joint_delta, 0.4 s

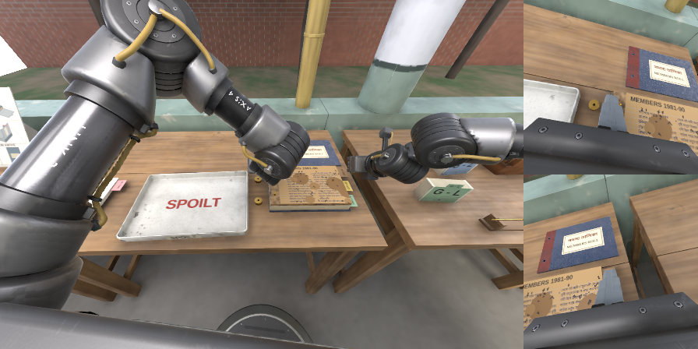R joints 110 44 -115 123 -54 -38 -27, 604 -258 97, 73 8 -68, 12 -99 0, 0. L joints 119 -9 -123 112 -73 -25 37, 570 35 96, 73 8 -68, 11 -99 0, 0. Torso joints 625. Base. Head 6 46. Camera 130 8 502, 69 7 -72, 10 -99 0

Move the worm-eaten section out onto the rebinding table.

R520495486580447470595500 L535462490577492517607501 B500500500
